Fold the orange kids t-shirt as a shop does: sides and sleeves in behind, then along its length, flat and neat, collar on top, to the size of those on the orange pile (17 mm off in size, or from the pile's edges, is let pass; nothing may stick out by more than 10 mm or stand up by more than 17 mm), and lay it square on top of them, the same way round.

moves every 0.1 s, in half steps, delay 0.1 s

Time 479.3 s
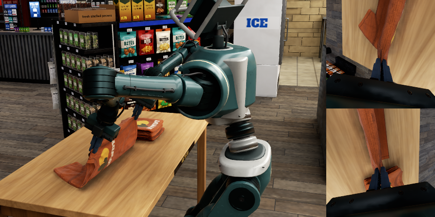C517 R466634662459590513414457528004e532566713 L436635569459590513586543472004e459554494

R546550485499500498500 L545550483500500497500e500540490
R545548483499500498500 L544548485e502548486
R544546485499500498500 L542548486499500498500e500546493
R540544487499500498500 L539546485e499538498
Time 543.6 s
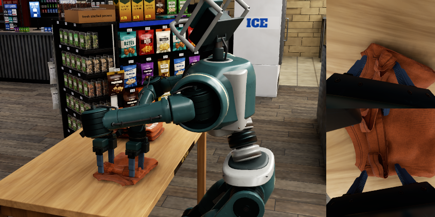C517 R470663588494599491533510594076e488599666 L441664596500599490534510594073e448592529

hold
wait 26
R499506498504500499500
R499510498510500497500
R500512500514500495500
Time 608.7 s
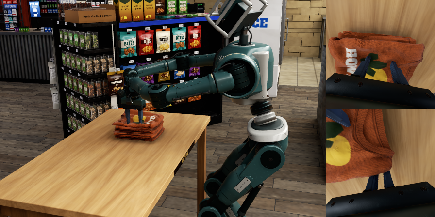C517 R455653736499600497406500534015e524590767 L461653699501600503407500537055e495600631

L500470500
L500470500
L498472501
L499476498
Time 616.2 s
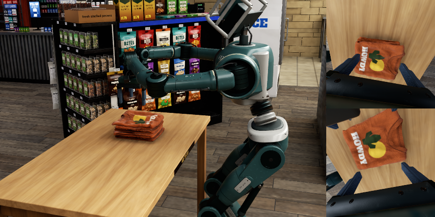C517 R471625723499600497407500538110e527577775 L460626692501600503406500535110e493587625

hold
hold
R503508498500498500475
R506514495
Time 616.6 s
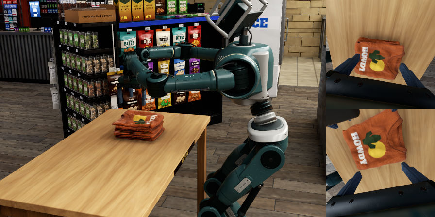C517 R471625723499600497407500537109e527577775 L460626692501600503407500536110e493587625

R506522495
R507526492
R508532491500498500500
R510534493e500510503
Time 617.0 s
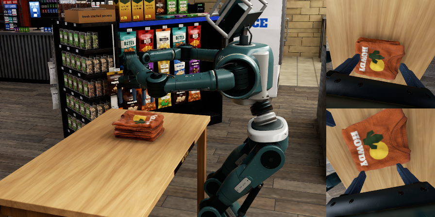C517 R472630722499600497407500537085e527579775 L460626692501600503407500536110e493587625

R506534495500498500500e501508502
R506534495500498500500
R506534495
R505530496500498500500
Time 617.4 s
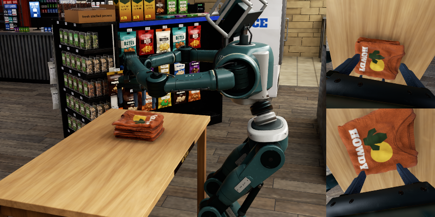C517 R474638721499600497406500535085e527582775 L460626692501600503407500536110e493587625

R502524499
R502516499500498500500
R502508499
hold
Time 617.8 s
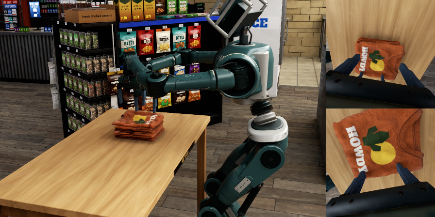C517 R474643720499600497406500534085e527584775 L460626692501600503407500536110e493587625

hold
R500502500
R500506500
R500510500
R500510500
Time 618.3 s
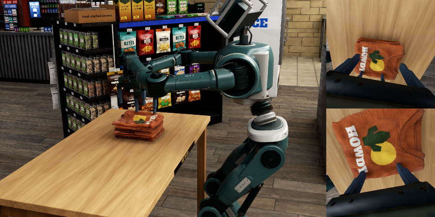C517 R474644720499600497406500534085e527585775 L460626692501600503407500536110e493587625

R500510500
R500512500
R500512500
R500510500
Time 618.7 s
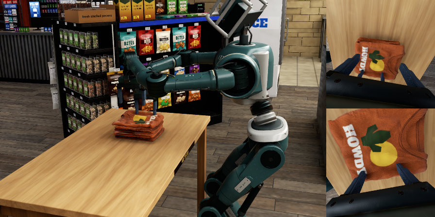C517 R474647720499600497406500534085e527586775 L460626692501600503407500536110e493587625

R500510500
R500512500
R500512500
R500512500
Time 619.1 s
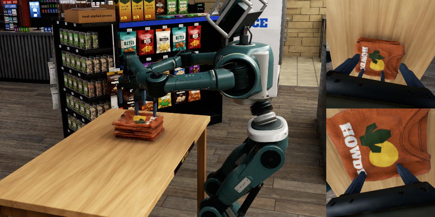C517 R474649720499600497406500534085e527588775 L460626692501600503407500536110e493587625

R500512500
R500510500
R500510500
R500510500
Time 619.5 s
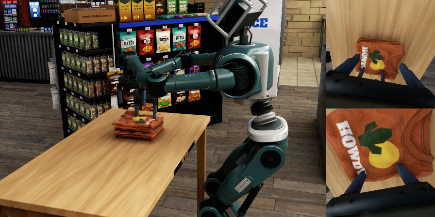C517 R474651720499600497406500534085e527589775 L460626692501600503407500536110e493587625

R500510500
R500510500
R500512500
R500512500
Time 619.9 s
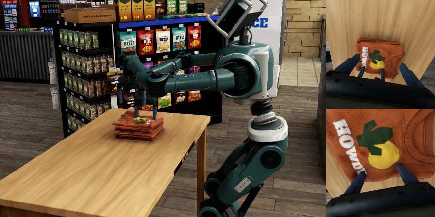C517 R474653720499600497406500534085e527590775 L460626692501600503407500536110e493587625

R500510500
R500510500
R500512500
R500510500
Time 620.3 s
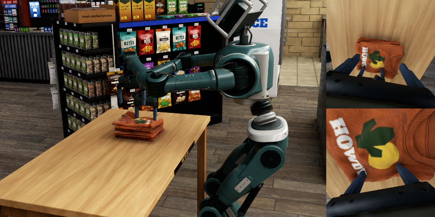C517 R474655720499600497406500534085e527591774 L460626692501600503407500536110e493587625

R500508500
hold
hold
R500504500
hold
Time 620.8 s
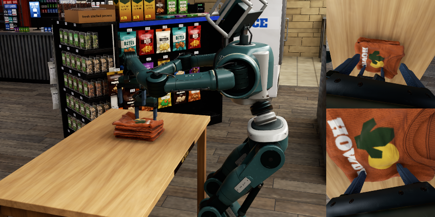C517 R474656720499600497406500534085e527591774 L460626692501600503407500536110e493587625

hold
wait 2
R500496500499500498500
R500488500
R498480501
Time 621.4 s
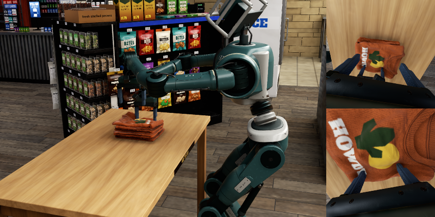C517 R474656720499600497406500534085e527591774 L460626692501600503407500536110e493587625

R500474500e502482506
R500468500e502480506
R498464501e500480503
R498462501e500480503
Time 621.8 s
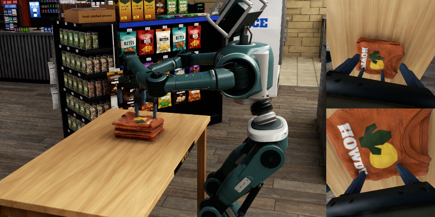C517 R474649720499600496406501534085e527588775 L460626692501600503407500536110e493586625

R498462501e498478501
R497462502500502500500
R497460502500502500525
R494460505
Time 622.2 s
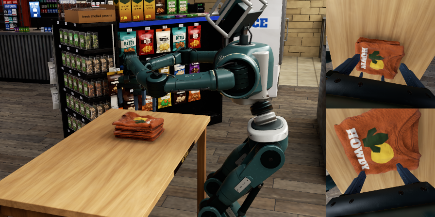C517 R474641721499600496406501535085e527584775 L460626692501600503407500536110e493587625

R493460508500502500500
R493464508
R490466507500502500500
R492470506500502500500
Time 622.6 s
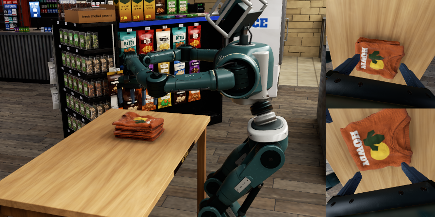C517 R472632722499600496407501536110e527580776 L460626692501600503407500536110e493587625

R494474505500502500500
R494480505500502500500
R494484505500502500500
hold
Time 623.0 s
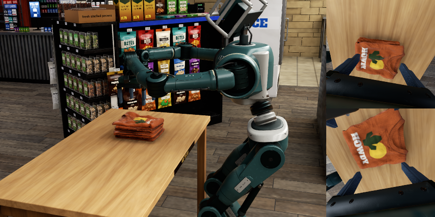C517 R471627723499600496407501537110e527577775 L460626692501600503407500536110e493587625

R498498501
R500500500
hold
R500500500500500500460 L500502500500500500485
R497502510500500500460 L502506499502498499500
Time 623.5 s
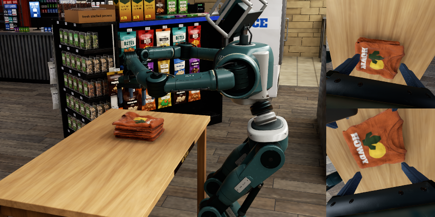C517 R470626723499600496407501537110e527577775 L460626692501600503407500536110e493587625

R493506518503500500460 L504512499502496499500
R491510524503500500460 L506518498
R490514527500498500460 L506522498500496500500
R488518531 L508524497500494500500
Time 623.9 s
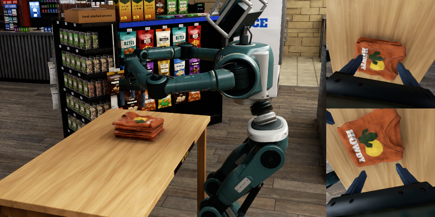C517 R469627728499600497407500537077e527577776 L461629691501600504406500534095e493588624

R488520531 L509526498500494500500
R489522528 L507530500500494500500
R489526526500498500500 L507530500500494500500
R490530523 L506530498500494500500
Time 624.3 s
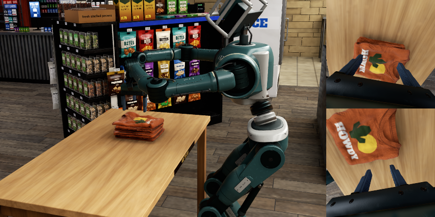C517 R467632734499600497407500536051e529580778 L463635691501600504404500529095e493592622

R491530522501498502500e505508506 L504530499500494500500
R493530518e504508505 L504526499
R494530515500498500500e501512502 L503522500500496500500
R494526509e499508498 L503520500
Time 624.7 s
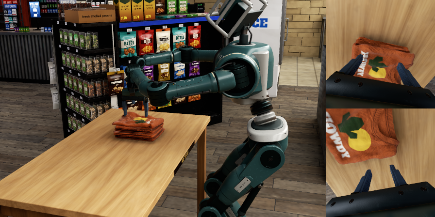C517 R465639739499600497406500535051e529582779 L464641691501600503403500526095e494595621

R496520505e499506498 L501516502502498499500
Re499508498 L500506500
hold
hold
